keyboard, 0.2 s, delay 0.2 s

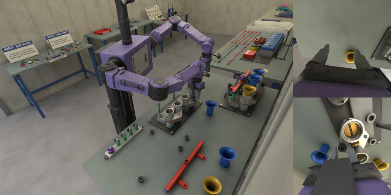R 252 664 880, -1 100 1, -61 -1 79, 33. L 394 640 1167, 0 100 0, -67 0 -74, 78. Base. Camera 781, -6 59 81, 100 10 0

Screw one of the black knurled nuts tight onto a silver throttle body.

R> e4 x33
